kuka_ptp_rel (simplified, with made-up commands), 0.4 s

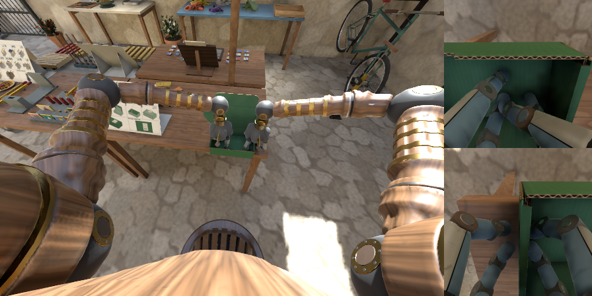R joints 37 91 -114 109 78 -66 31, 632 -127 827, 7 0 -100, 72 69 5, 31, tips 0 -27 174, 24 4 173, 5 24 173, -21 0 172. L joints 32 87 -110 106 80 -70 30, 624 61 831, 3 -4 -100, -68 73 -5, 0, tips 0 -27 161, 30 -5 190, -1 -36 190, -32 -4 189. Torso joints 309. Base. Camera 107 7 1542, 56 6 -83, 10 -99 0

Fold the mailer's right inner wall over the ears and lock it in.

R: PTP_REL {A1 0.12, A2 -0.02, A3 -0.04, A4 0.05, A5 -0.05, A6 0.01, A7 -0.06}
R: GRIP(61.1)
R: SET_thumb({thumb_x 0.0, thumb_y -6.8, thumb_z 2.0})
R: SET_index({index_x 11.1, index_y -0.5, index_z 3.8})
R: SET_middle({middle_x -1.1, middle_y 11.3, middle_z 3.7})
R: SET_ring({ring_x -8.2, ring_y -0.4, ring_z 3.1})
L: SET_thumb({thumb_x 0.0, thumb_y -1.8, thumb_z -1.6})
L: SET_index({index_x 0.7, index_y -1.3, index_z 0.2})
L: SET_ring({ring_x 1.2, ring_y 0.0, ring_z -0.1})
